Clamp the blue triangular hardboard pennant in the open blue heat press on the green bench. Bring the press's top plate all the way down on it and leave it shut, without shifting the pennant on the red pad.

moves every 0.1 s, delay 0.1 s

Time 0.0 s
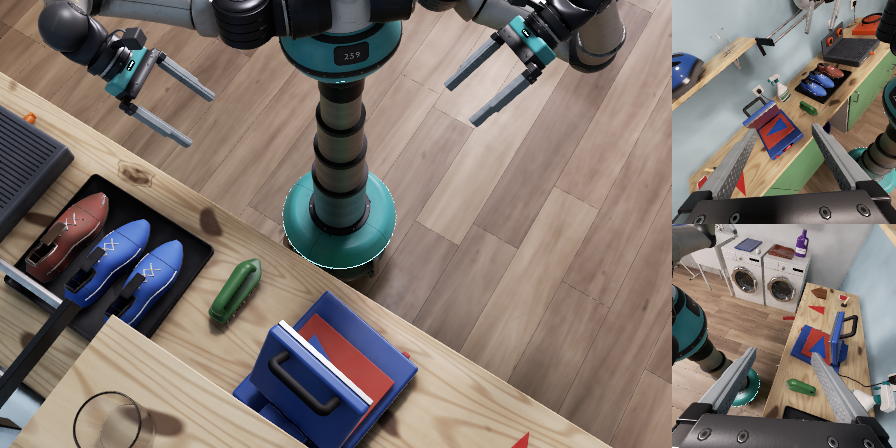C567 R447737391571565472465497406080e391739460 L549725391429557458471531590080e616751435

hold
R503502494500501501500
R507506484500502503493
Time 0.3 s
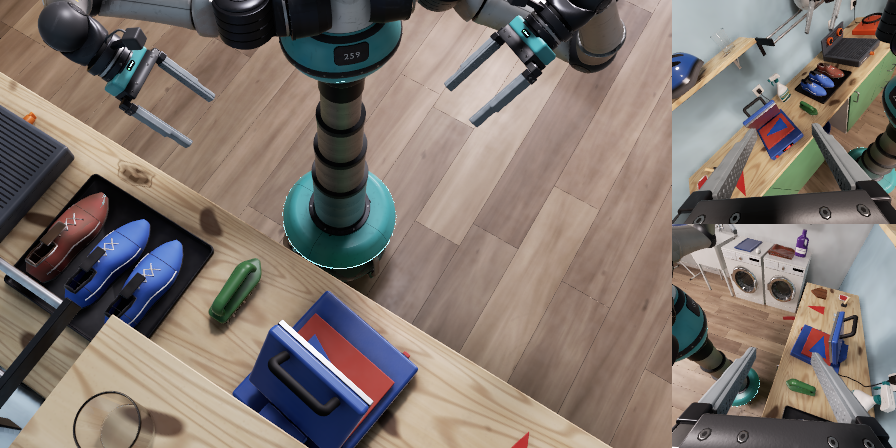C567 R448738390570565471465497406080e390739460 L548725391429557458471531590080e616751435

R512511471501504506500
R517515460501506508495
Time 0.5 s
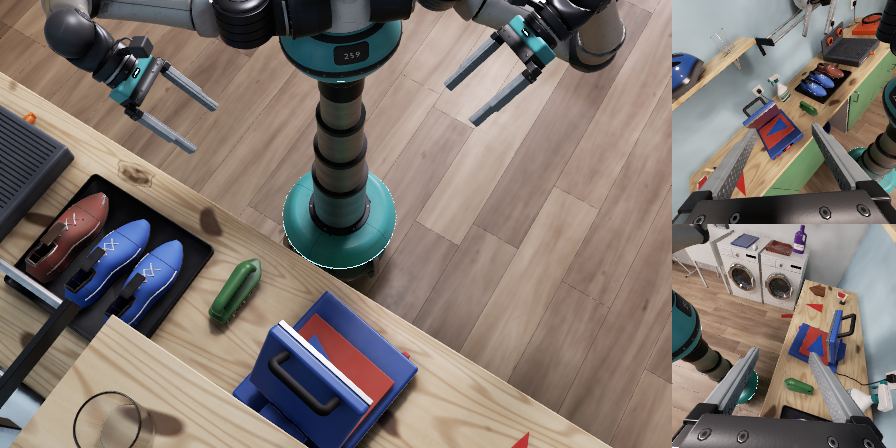C567 R450740384567568470463496407073e390737454 L548725391429557458471531590080e616751435

R520517454501507510500
R520517452501507510496
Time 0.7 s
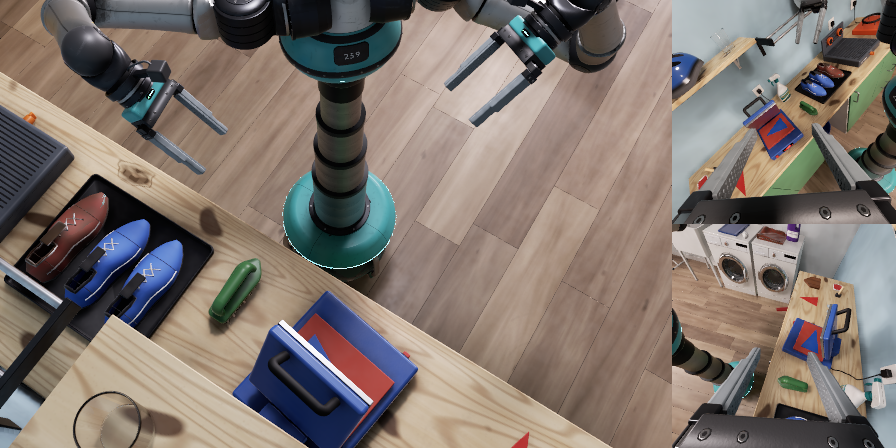C567 R455744374560573468459494409068e389734444 L548725391429557458471531590080e616751435

R519517452500507510500
R519517452500508510495
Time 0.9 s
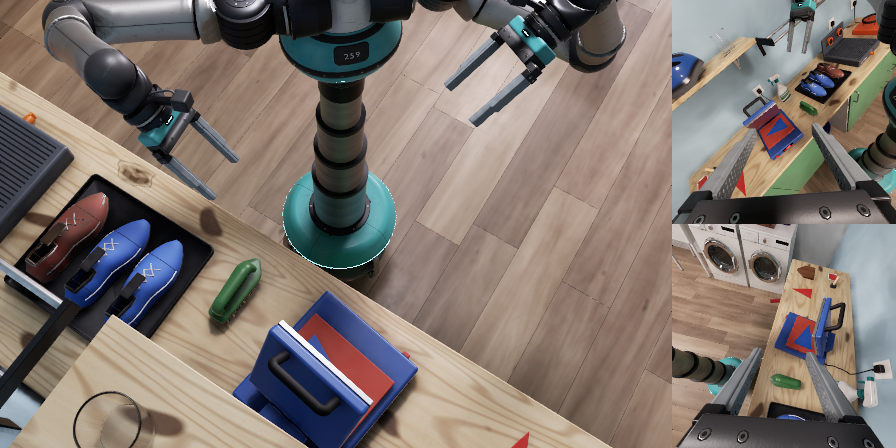C567 R459748364554577466455492411064e391734432 L548725391429557458471531590080e616751435

R519517453501508510500
R519518453501507509496
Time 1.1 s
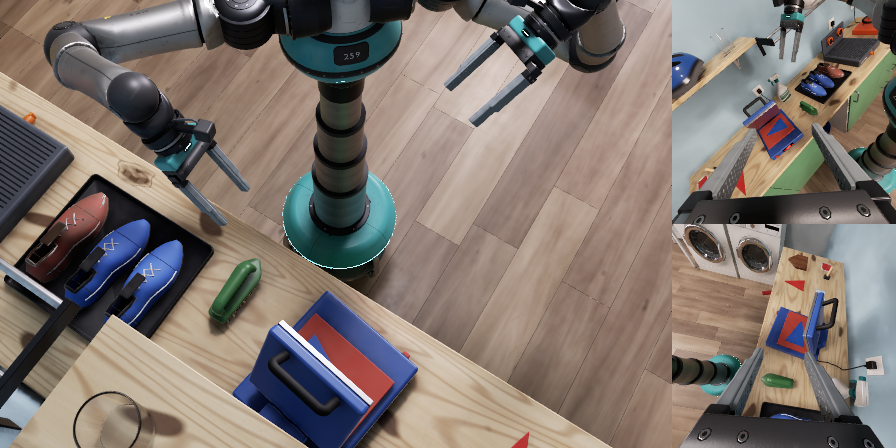C567 R463751354546581464451489413059e395735418 L548725391429557458471531590080e616751435

R518518453500507510500e527501451
R518518453500508510495
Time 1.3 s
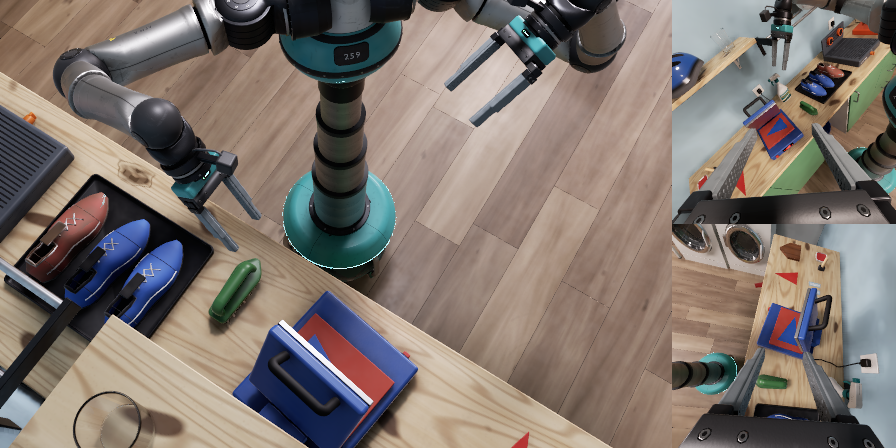C567 R467756344539585463448487416055e400735407 L548725391430557458471531590080e616751435

R518517453500508510500
R518519453501507510495
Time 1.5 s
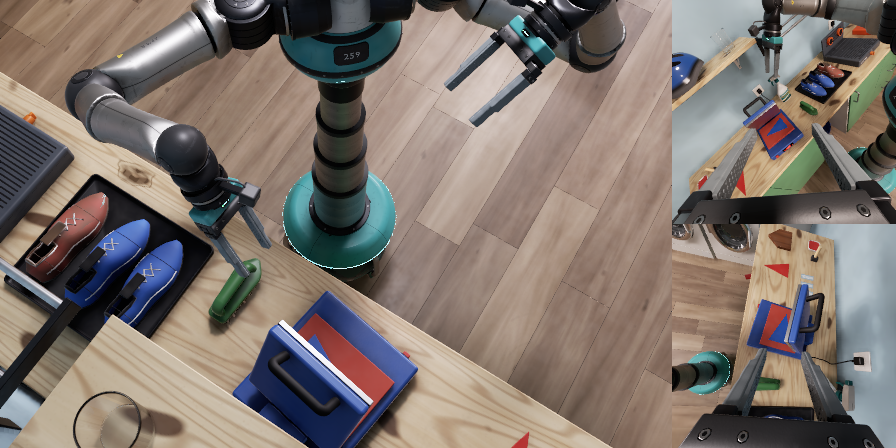C567 R472760334530587462445484418050e408736397 L548725391430557458471531590080e616751435

R518519454500507510500
R518519454500507510500
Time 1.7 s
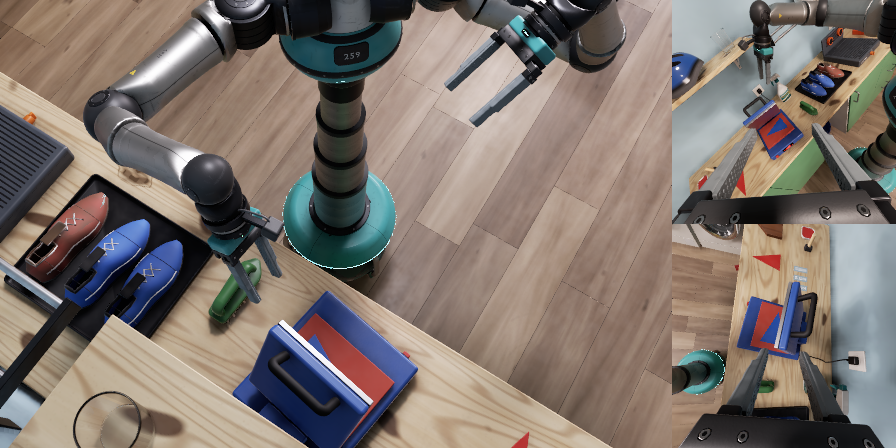C567 R476764323522589461442480421045e416736389 L548725391430557458471531590080e616751435

R517519455500507510500
R516520455500507510500
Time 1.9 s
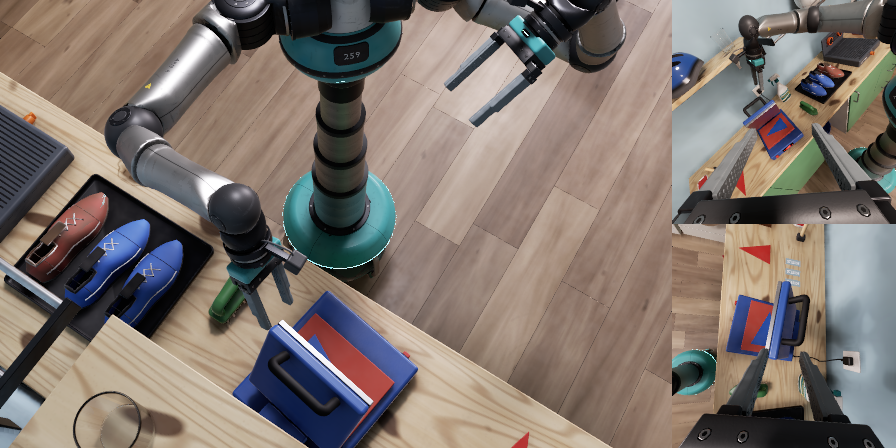C567 R480768314514591461440477424045e426736382 L548725391430557458471531590080e616751435

R514520459500507509500
R511519466500506508500
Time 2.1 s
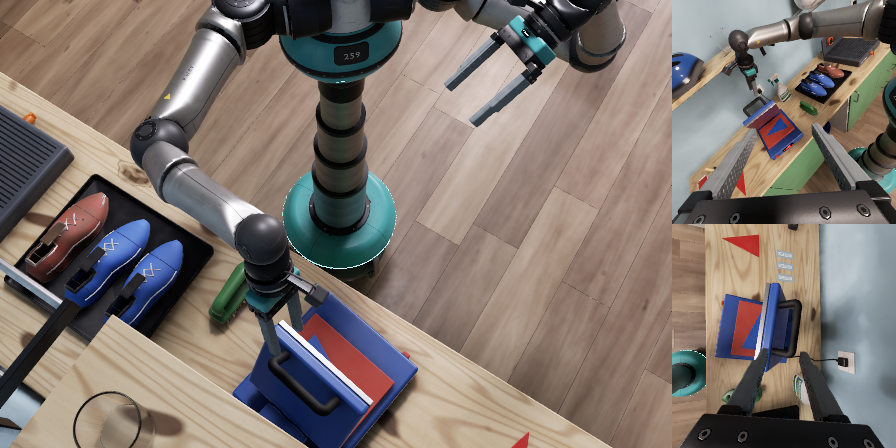C567 R483773305506592461438473426045e437735377 L549725391430557458471531590080e616751435

R507516474500504506500
R503513482500503505500
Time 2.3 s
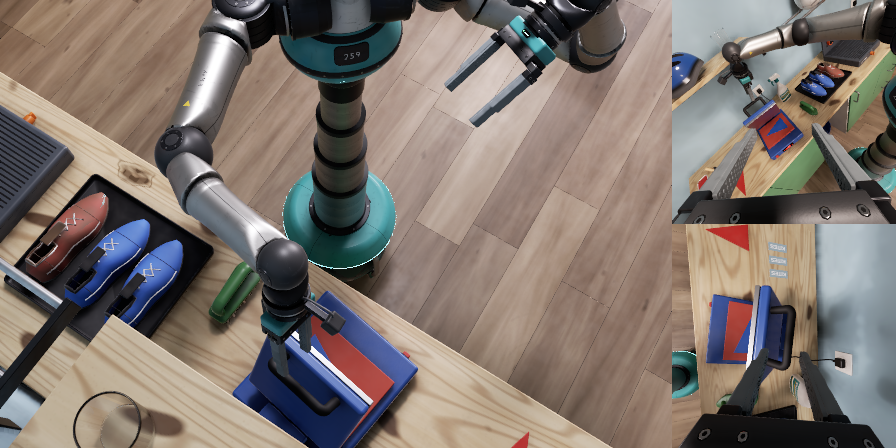C567 R485777299500592462437471428045e445735375 L549725391429557458471531590080e616751435

R500509490499502503500
R500503496499501501500
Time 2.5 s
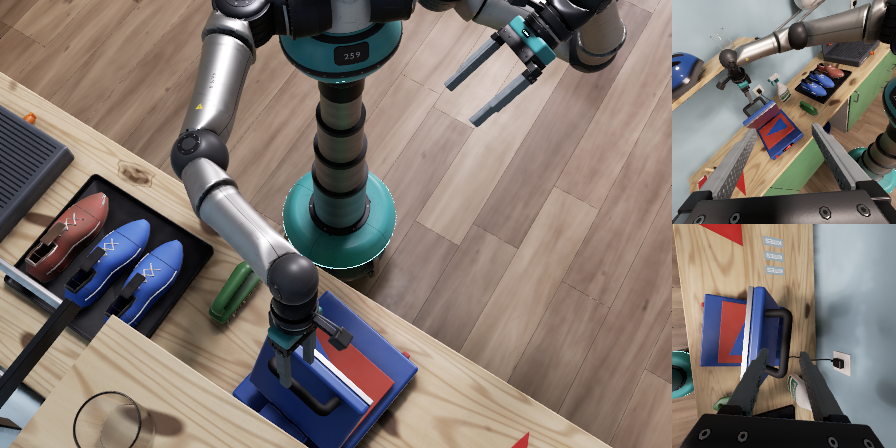C567 R486779296497592462437469429045e449736374 L549725391429557458471531590080e616751435

hold
hold
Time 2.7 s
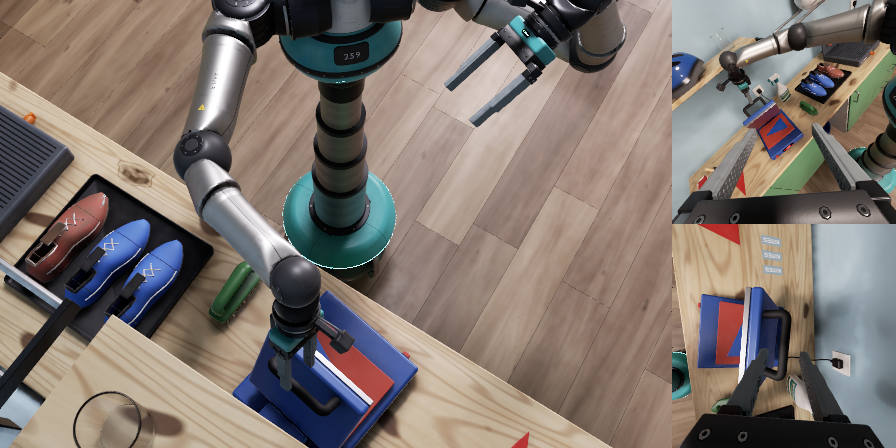C567 R485779296497592462436469429045e449736374 L548725391429557458471531590080e616751435

R499502499
R498510497
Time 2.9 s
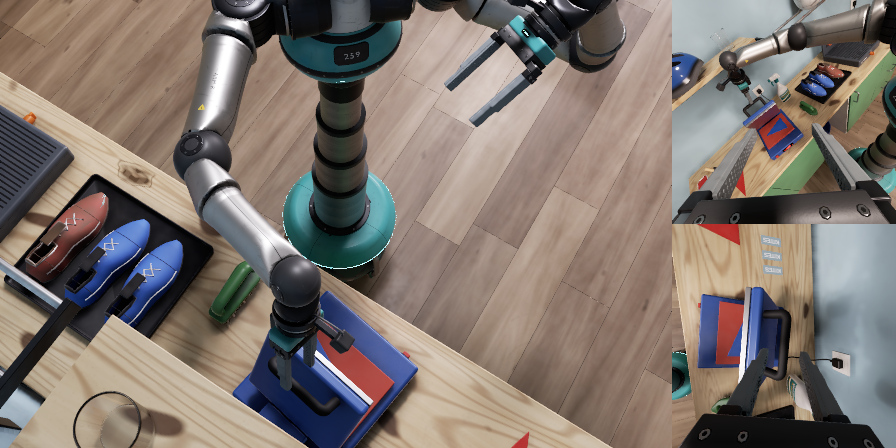C567 R485779296497592461436469430045e449736374 L549725391429557458471531590080e616751435

R497519494
R498525491
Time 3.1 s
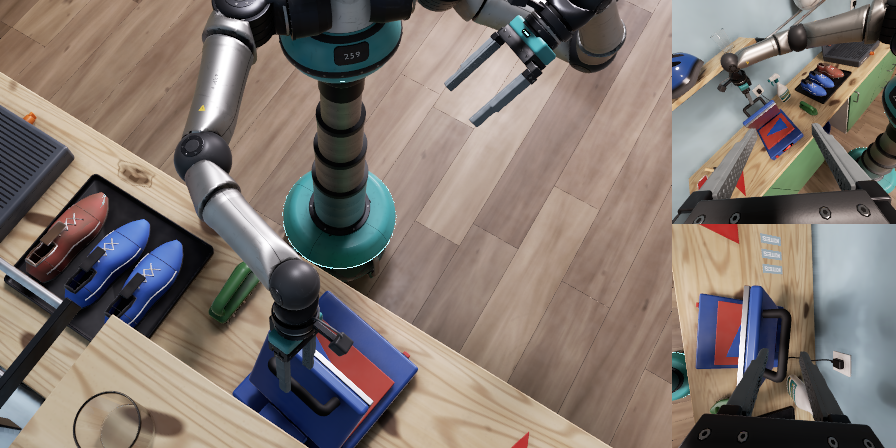C567 R485783295497592462436469430045e449738374 L548725391429557458471531590080e616751435

R499526489
R499524490
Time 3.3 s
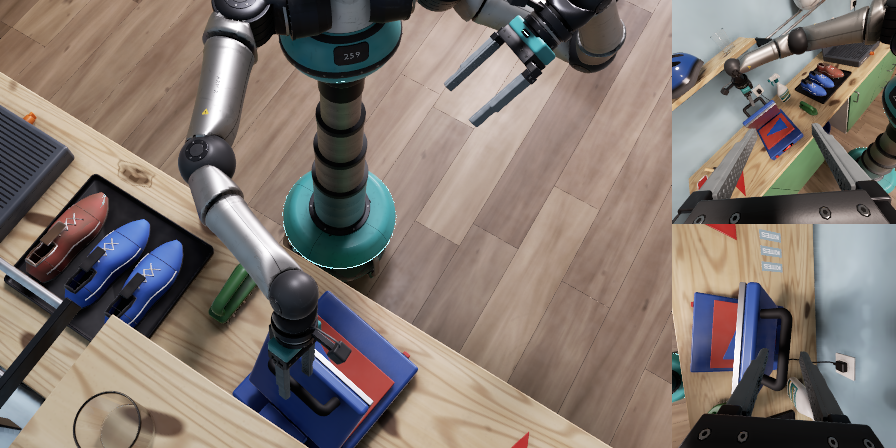C567 R484789293497592462436469429045e452740373 L548725391429557458471531590080e616751435

R499519492
R499514494
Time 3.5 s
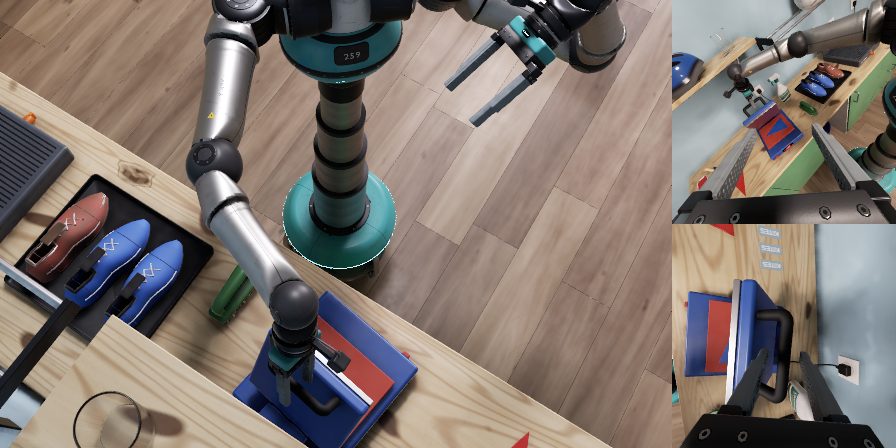C567 R484794291497592462436469429045e454742373 L548725391429557458471531590080e616751435

R500508496
R500504498
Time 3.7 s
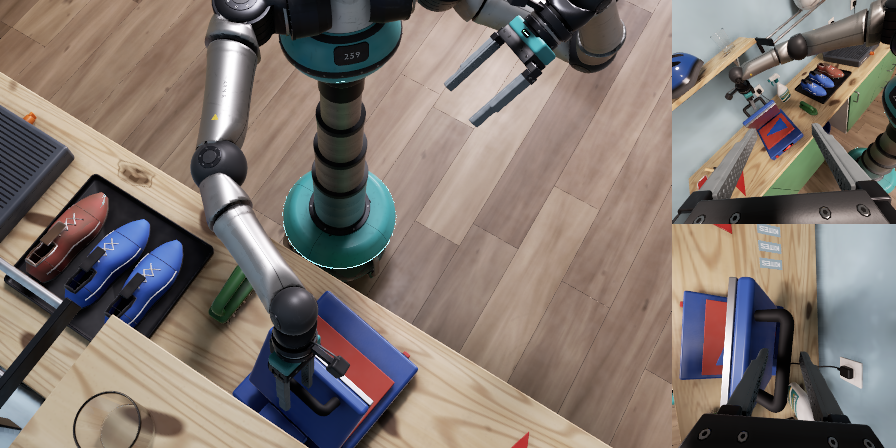C567 R484796290497592462436469429045e455742373 L548725391429557458471531590080e616751435

hold
hold
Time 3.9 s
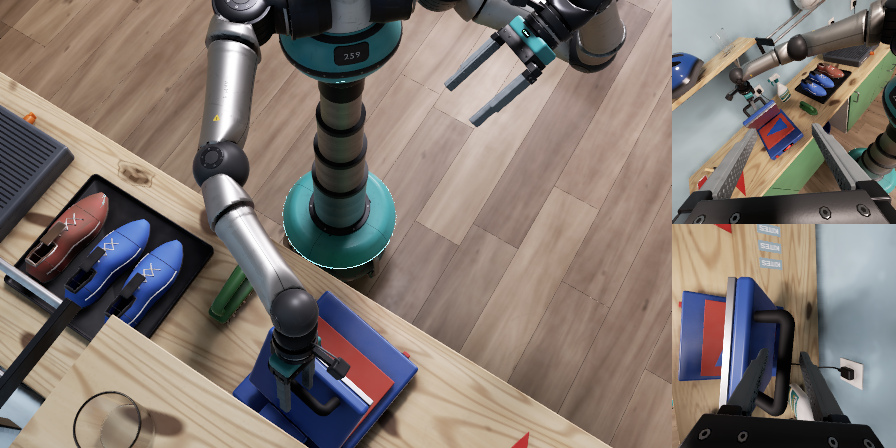C567 R484796290497592462436469429045e455743373 L549725391429557458471531590080e616751435

R500500500500500500460
R500500500500500500460
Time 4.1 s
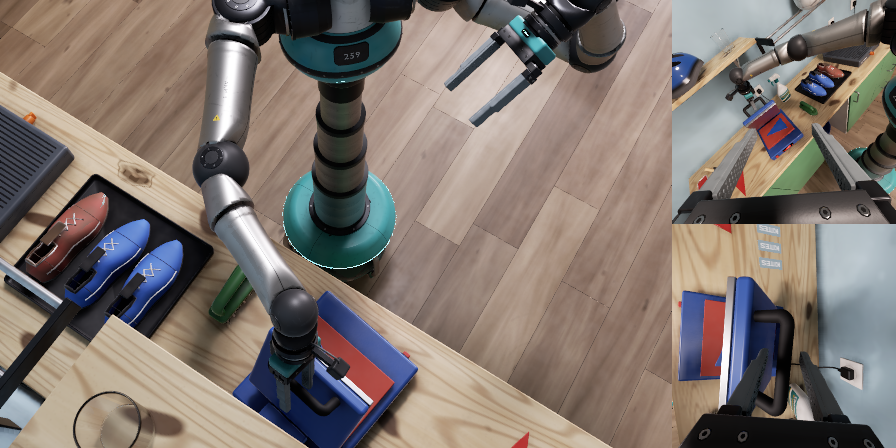C567 R484796290497592462436469429043e455743373 L548725391429557458471531590080e616751435

R500500500500500500460
R500500500500500500466
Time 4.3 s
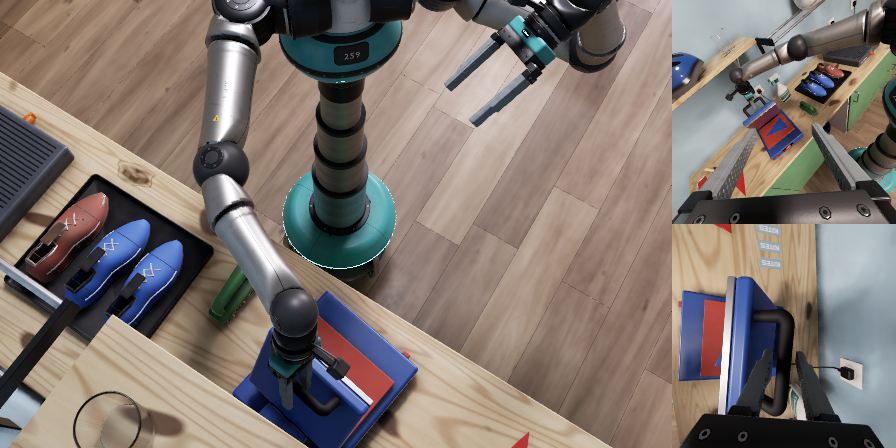C567 R484796290497592462437469429025e455743373 L549725391429557458471531590080e616751435

hold
hold
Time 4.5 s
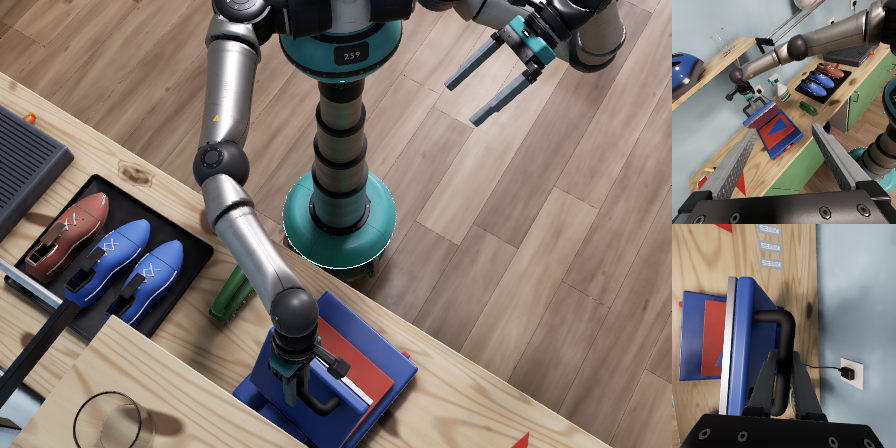C567 R484796290497592462436469430018e455743373 L549725391429557458471531590080e616751435

R500500501500500500500
R504501505
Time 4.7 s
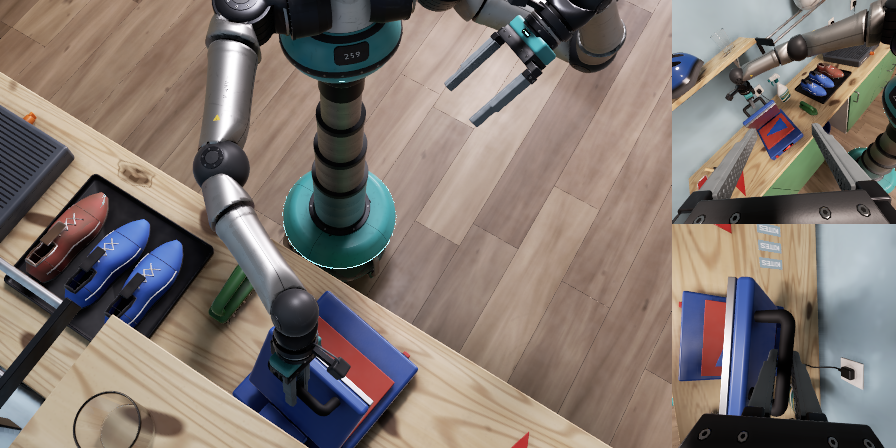C567 R484796290497592462436469430018e455743373 L549725391429557458471531590080e616751435

R509503511
R517507520501500499500
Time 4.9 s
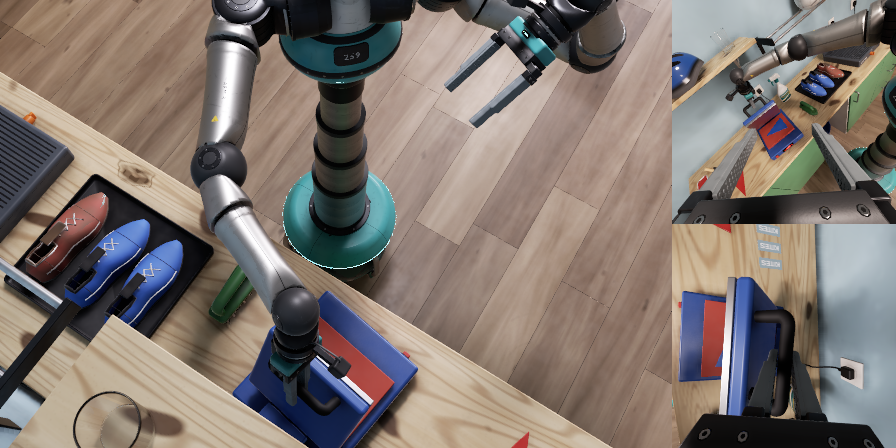C567 R485796291497592461436468430018e453743373 L548725391429557458471531591080e616751435

R523511526502499498500
R526516529
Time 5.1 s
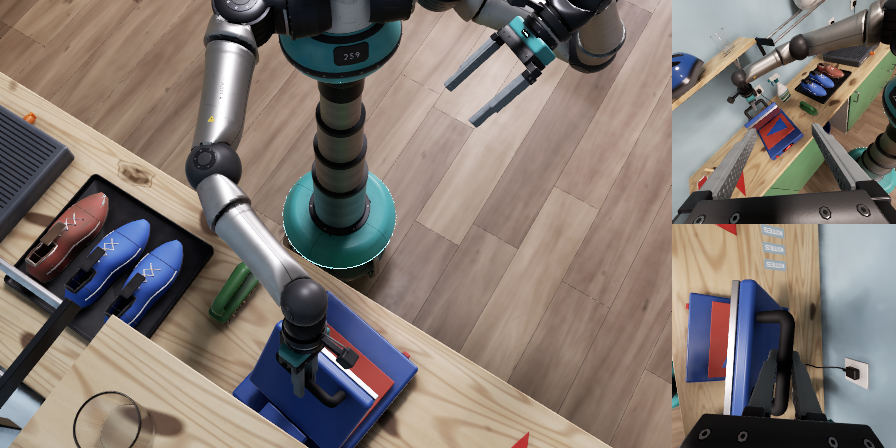C567 R490798296498592461436469430018e451745374 L549725391429557458471531591080e616751435

R527521531503499498500
R528527531503500498500
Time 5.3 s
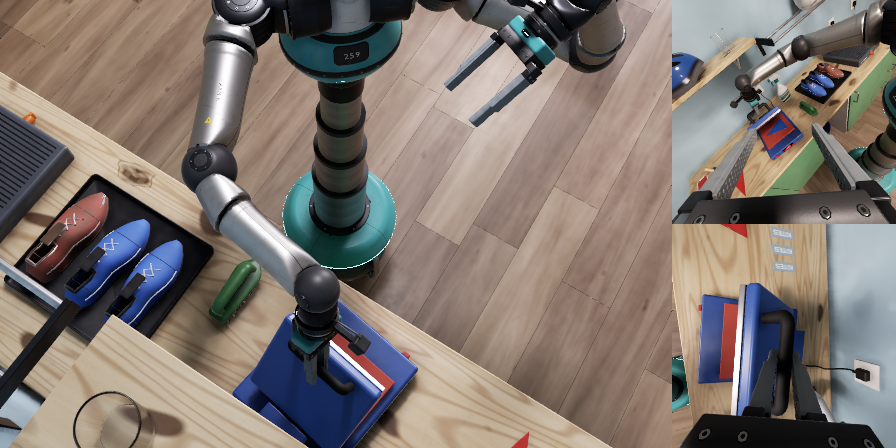C567 R496802303499592462436470430018e449747374 L548725391429557458471531591080e616751435

R527531530503500498500
R525533527502499498500
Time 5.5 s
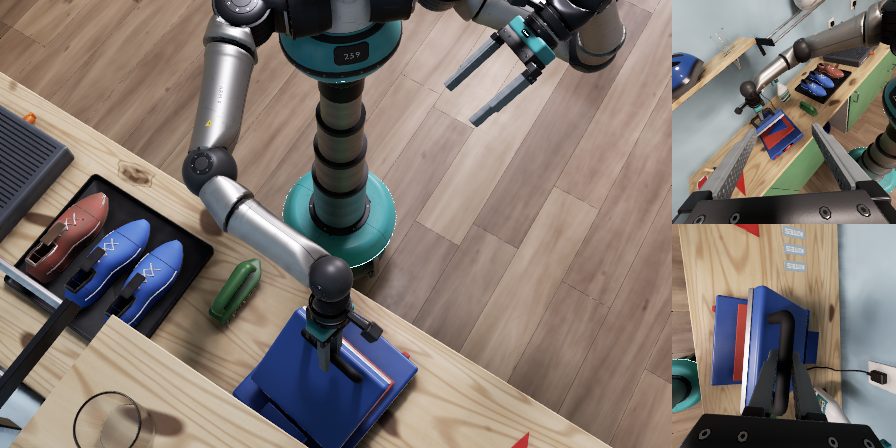C567 R501808309500593463435472429018e450751375 L549725391429557458471531591080e616751435

R522534524
R518533520502500498500
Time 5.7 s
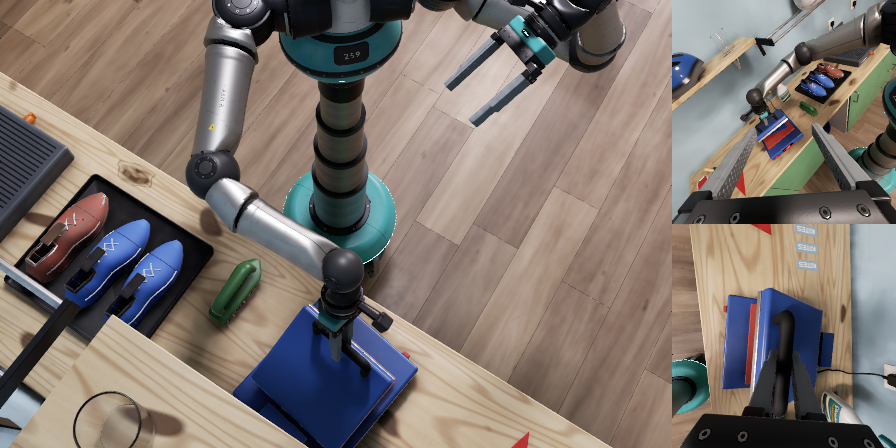C567 R506815314501593463435473429018e451754376 L548725391429557458471531591080e616751435

R515531516
R511526511501500498500
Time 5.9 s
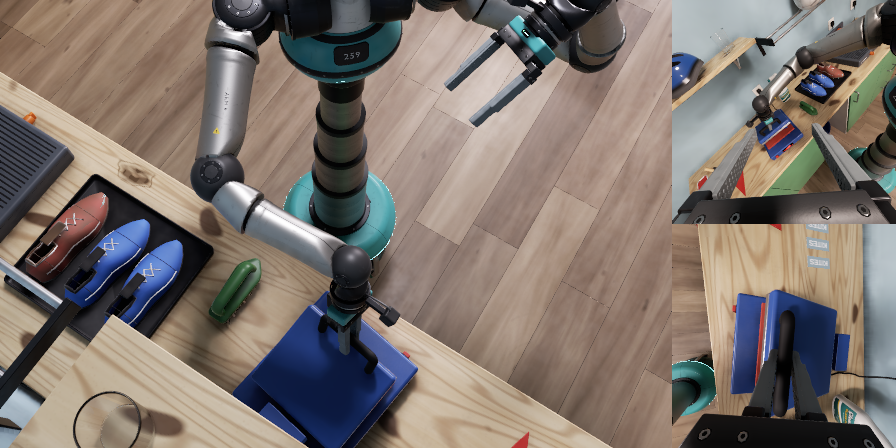C567 R509822318502593465435474428018e452758376 L548725391429557458471531591080e616751435

R508521508
R505516505
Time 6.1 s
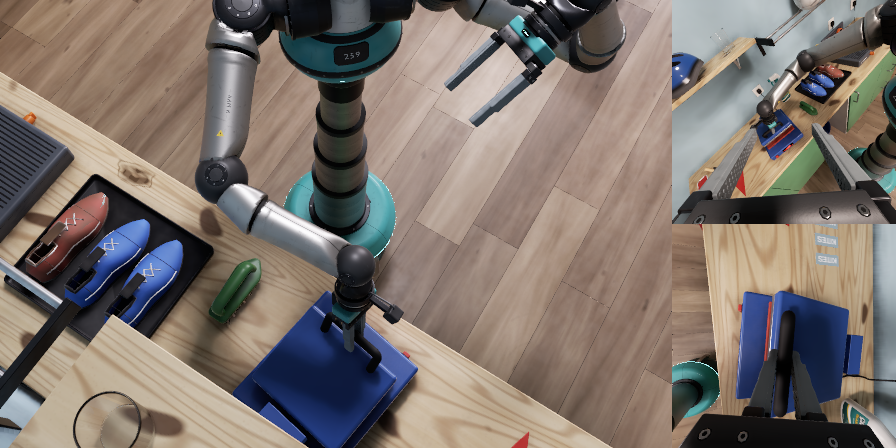C567 R511826320503594465435475428018e453760377 L548725391429557458471531590080e616751435

R504514504
R503511503
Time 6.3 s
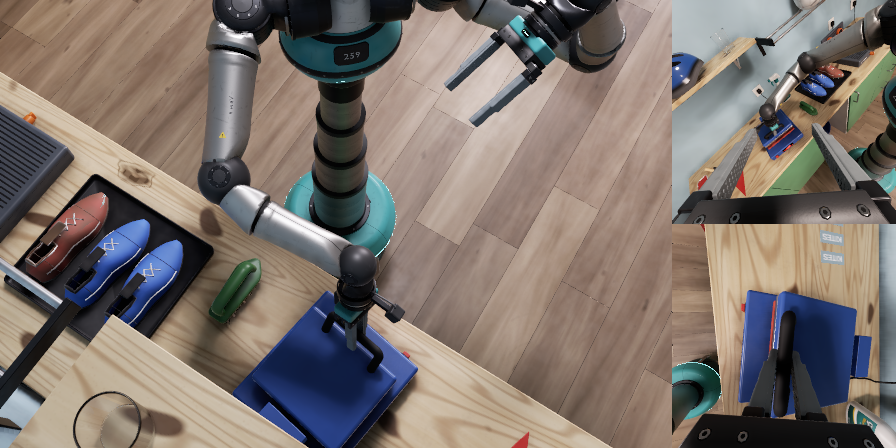C567 R512830321503594465435475428018e454762377 L549725391429557458471531590080e616751435

R502509502
R502507501
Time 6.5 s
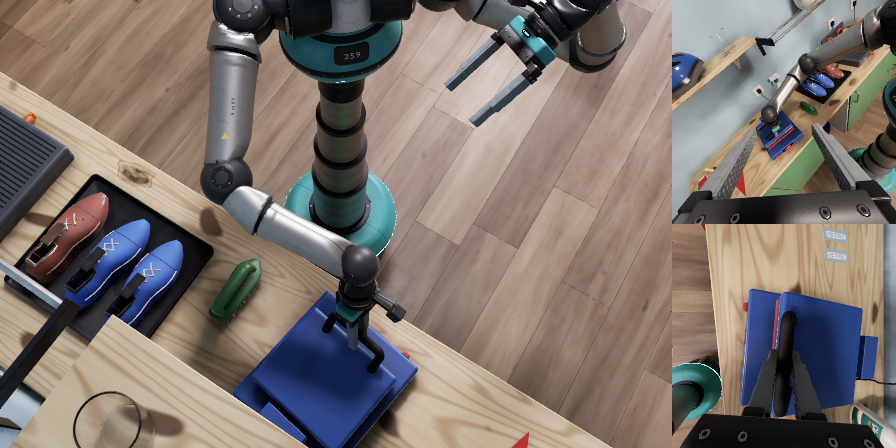C567 R513832321503594465435475428018e454763378 L549725391429557458471531590080e616751435

R501505500
R501504500
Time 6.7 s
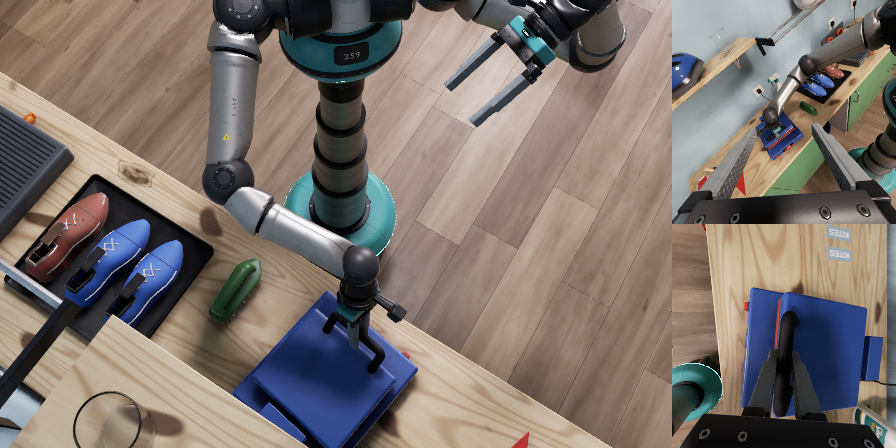C567 R513834322503594465435475428018e455764378 L549725391429557458471531590080e616751435

R501505500
R501506500
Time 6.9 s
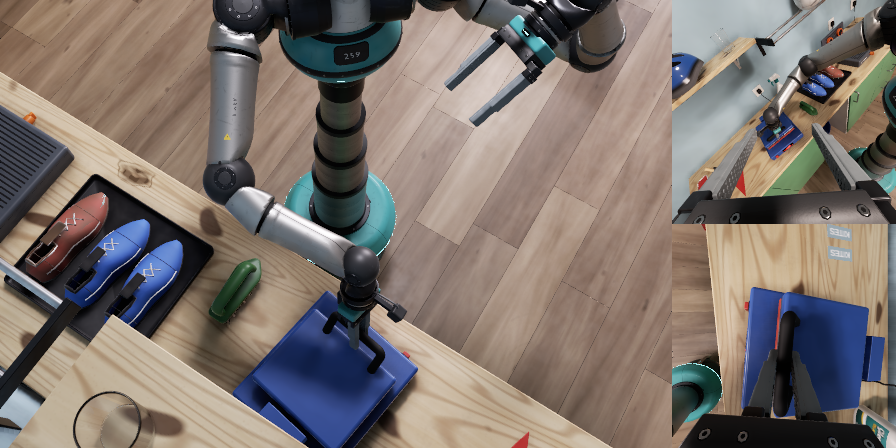C567 R513834322503593465435475428018e455764378 L548725391429557458471531590080e616751435

R501507501
R501508501
hold
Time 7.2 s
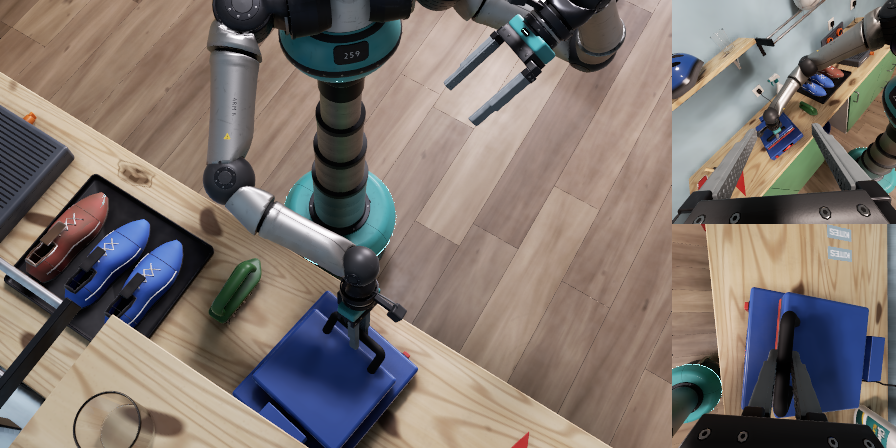C567 R513834322504593464435475428018e455764378 L548725392429557458471531590080e616751435

hold
R501504500501500500512
R500501500501500500526
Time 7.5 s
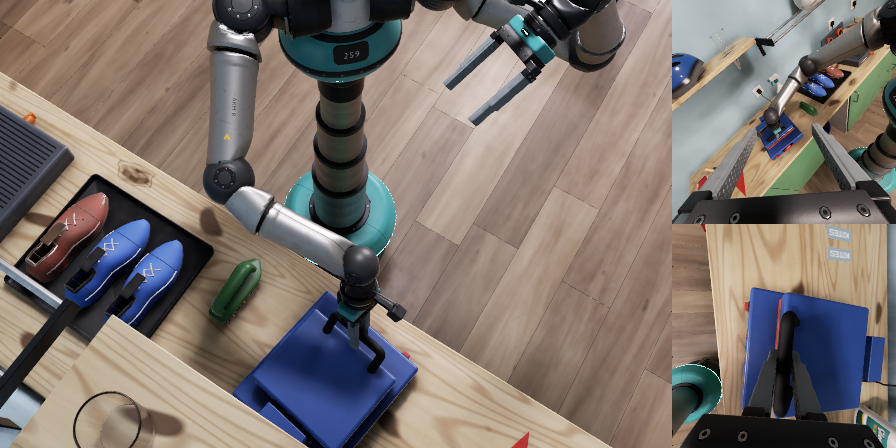C567 R513834322504593464435475428018e455764378 L548725392429557458471531590080e616751435

hold
hold
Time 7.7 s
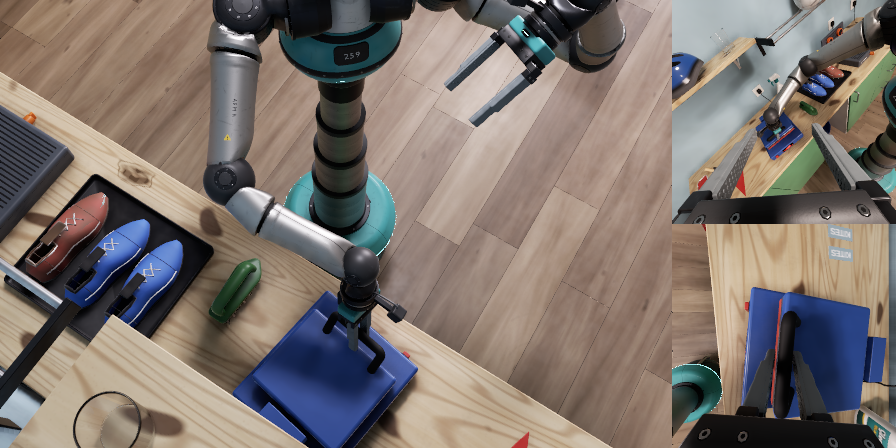C567 R513835322503594465435475428034e455764378 L549725391429557458471531591080e616751435

hold
R500498500
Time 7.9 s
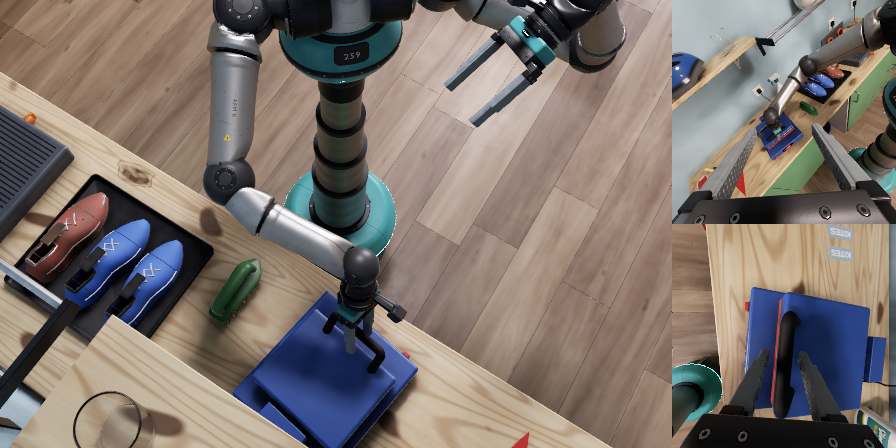C567 R513834322504594465435476428044e455764378 L548725391429557458471531590080e616751435

R500492503
R499483507500500500506
